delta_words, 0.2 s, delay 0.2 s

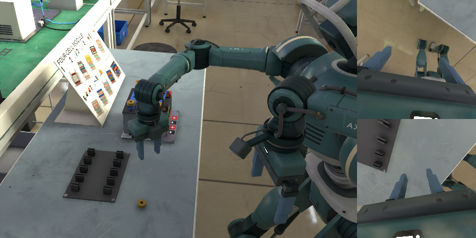R -60 698 834, 1 100 0, 83 0 55, 44. L 191 494 483, 0 100 0, -17 0 98, 110. Base. Camera 824, 2 57 82, 100 -4 0

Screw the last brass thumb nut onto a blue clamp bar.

R left 7 down 45 near 86 ccw 25 L right 0 tipaway 0 B500500500
